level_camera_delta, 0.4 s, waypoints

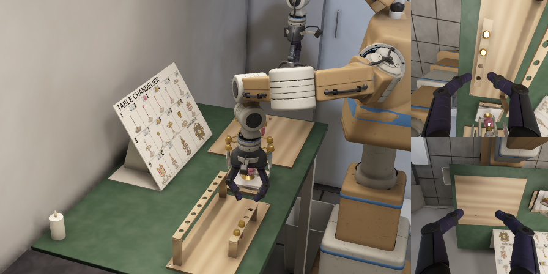R 308 670 1861, 0 100 0, -36 0 -93, 60, tips 0 -39 146, 0 38 147. L 112 810 1248, 1 100 0, -98 1 18, 28, tips 0 23 146, 0 -22 147. Base. Camera 934, 0 45 89, 100 0 0

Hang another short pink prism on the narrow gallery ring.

R500500500500500500501t500499500i500500500 L485529464499522501499t500501500i500500500 B500500500
